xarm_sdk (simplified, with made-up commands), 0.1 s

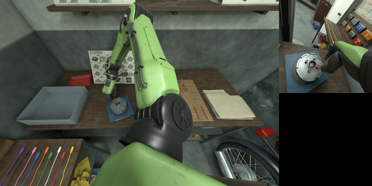R 408 -342 147, 0 0 -100, 3 100 0, 14, tips 15 27 124, 15 67 125, 7 43 74, -10 41 66. Base. Head -66 52. Camera 80 -69 685, 25 -56 -79, -91 -41 0
arm.set_servo_cartesian([408.1, -341.9, 147.2, 180.0, 0.0, 178.1])
arm.set_gripper_position(122)
arm.move_thumb(14.9, 26.5, 124.3)
arm.move_index(14.8, 67.3, 125.5)
arm.move_middle(6.7, 43.3, 74.3)
arm.move_ring(-10.4, 40.5, 65.5)
base.move(0.0, 0.0, 0.0)
head.move(-66.0, 52.1)

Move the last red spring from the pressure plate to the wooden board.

arm.set_servo_cartesian([408.4, -342.3, 116.8, 180.2, 0.1, 178.0])
arm.set_gripper_position(123)
arm.move_thumb(15.1, 26.8, 124.3)
arm.move_index(14.6, 67.1, 125.4)
arm.move_middle(6.7, 43.4, 74.5)
arm.move_ring(-10.4, 40.3, 65.1)
